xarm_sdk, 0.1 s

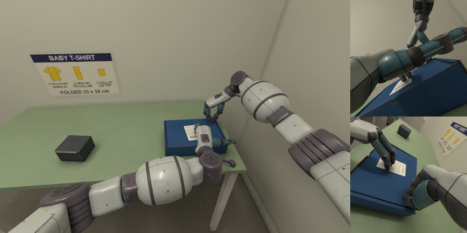R 913 -280 875, 0 0 -100, 19 98 0, 0, tips 20 51 152, 30 63 154, 5 62 153. L 798 -184 856, 72 0 -69, -69 1 -72, 33, tips 156 -24 52, 30 -77 155, 6 -78 155. Base. Head -5 35. Camera 229 -7 1382, 82 -7 -57, -9 -100 0
right.set_servo_cartesian([913.1, -280.2, 874.8, -179.8, 0.0, 169.2])
right.set_gripper_position(0)
right.move_thumb(20.3, 51.1, 152.3)
right.move_index(29.5, 63.4, 154.2)
right.move_middle(5.5, 61.5, 152.8)
left.set_servo_cartesian([797.8, -184.5, 855.9, -133.7, 0.4, -90.2])
left.set_gripper_position(234)
left.move_thumb(155.6, -24.1, 51.8)
left.move_index(30.0, -76.8, 154.5)
left.move_middle(5.7, -77.8, 154.6)
base.move(0.0, 0.0, 0.0)
head.move(-5.0, 34.9)

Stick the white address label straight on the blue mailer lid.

right.set_servo_cartesian([914.0, -280.3, 866.8, -179.8, -0.2, 169.2])
right.move_thumb(22.8, 62.9, 147.8)
right.move_index(29.1, 54.5, 150.6)
right.move_middle(5.7, 60.0, 151.9)
left.set_servo_cartesian([814.9, -183.0, 850.8, -134.1, 0.2, -90.2])
left.set_gripper_position(230)
left.move_thumb(155.4, -24.0, 52.2)
left.move_index(29.9, -76.0, 154.7)
left.move_middle(5.7, -76.6, 154.7)
base.move(0.2, -0.1, 0.0)
